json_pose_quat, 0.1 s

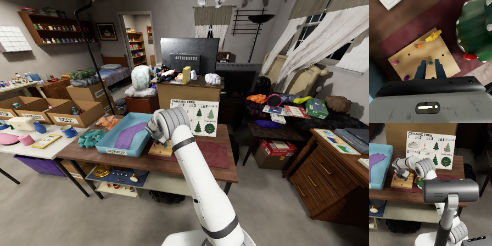R 690 192 58, 23 -25 -94, -70 -71 1, 23. Camera 11 138 715, 81 -12 -57, -14 -99 0
{"arm": {"position": [0.690, 0.192, 0.058], "rotation": [0.071, 0.911, -0.374, 0.157], "gripper": 0.023}}

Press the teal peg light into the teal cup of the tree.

{"arm": {"position": [0.690, 0.192, 0.047]}}
